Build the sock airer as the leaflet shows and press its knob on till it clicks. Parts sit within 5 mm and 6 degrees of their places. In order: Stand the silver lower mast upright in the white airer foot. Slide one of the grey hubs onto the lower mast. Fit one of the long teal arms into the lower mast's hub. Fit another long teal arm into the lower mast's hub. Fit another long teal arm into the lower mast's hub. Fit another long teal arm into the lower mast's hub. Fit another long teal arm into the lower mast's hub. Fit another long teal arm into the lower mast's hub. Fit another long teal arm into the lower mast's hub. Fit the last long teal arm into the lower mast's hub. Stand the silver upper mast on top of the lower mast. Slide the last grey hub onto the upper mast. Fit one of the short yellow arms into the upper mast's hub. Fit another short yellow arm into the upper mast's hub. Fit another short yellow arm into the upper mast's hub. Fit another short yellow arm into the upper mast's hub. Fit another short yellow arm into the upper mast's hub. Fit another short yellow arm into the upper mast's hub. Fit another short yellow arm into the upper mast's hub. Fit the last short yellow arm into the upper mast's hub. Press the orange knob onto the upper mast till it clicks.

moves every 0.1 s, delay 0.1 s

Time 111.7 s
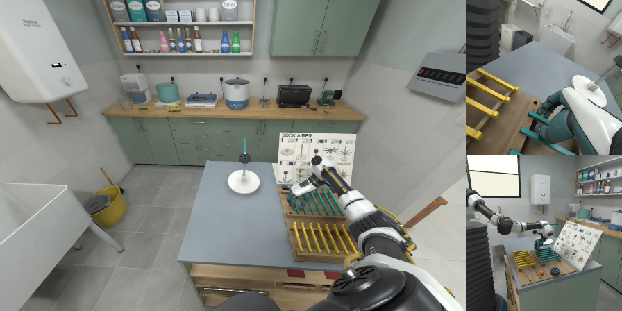C537 R577662362498598479400500506016t515531625i523562626m506562626r490541566l478539560e591600297

hold
R498498499t500507500i500494500m500494500
R498499500501500499500
Rt500507499i500494499m500494499
Rt500507499i500494499m500494499
Rt500504498i500498499m500498499
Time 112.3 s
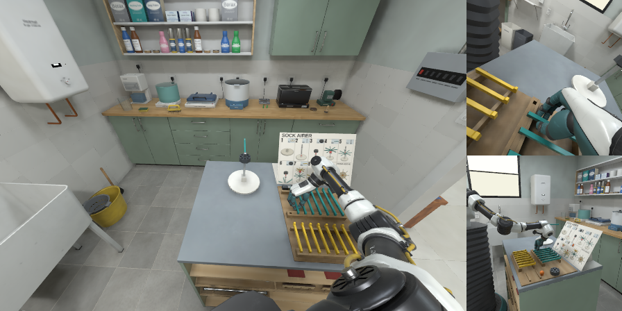C537 R577663362499598480400501506005t515536625i524556626m507556626r490541566l478539560e591601297

R499498499t500508498i499497499m500497499r500500499l501501498
Rt501510497i499496499m499497498r500500497
R499497499i499496499m499496498l501500497
R499494499i499495498r500500497l500500497
